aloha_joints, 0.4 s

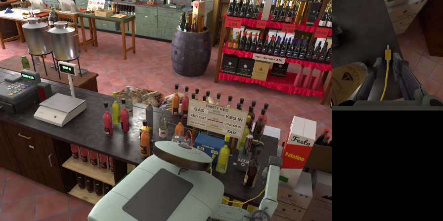R joints 78 90 -74 91 -92 90 20, 747 -296 50, 28 2 -96, -12 -99 -6, 28. Torso joints 617. Base. Camera -575 -389 1306, 70 47 -54, 57 -82 3
[1.362, 1.579, -1.297, 1.586, -1.597, 1.566, 0.355, 0.23, 0.617, 0.000, 0.000, 0.000]

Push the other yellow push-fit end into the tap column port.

[1.352, 1.549, -1.321, 1.581, -1.632, 1.542, 0.361, 0.23, 0.614, 0.000, 0.000, 0.000]
